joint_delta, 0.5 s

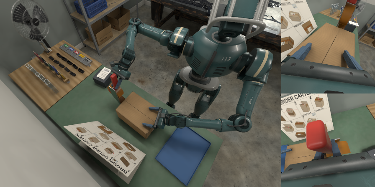R joints 89 101 -86 127 -118 58 44, 431 -451 1129, 69 -14 -71, -18 -98 2, 22. L joints 62 9 -84 79 -86 24 -35, 467 -204 998, 11 -90 -41, -99 -12 0, 105. Torso joints 482. Base. Camera 777 -61 1830, -45 -27 -85, -47 88 -3

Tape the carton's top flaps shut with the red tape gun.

R506468522519484558529478 L499497493490499508500500 B500500500
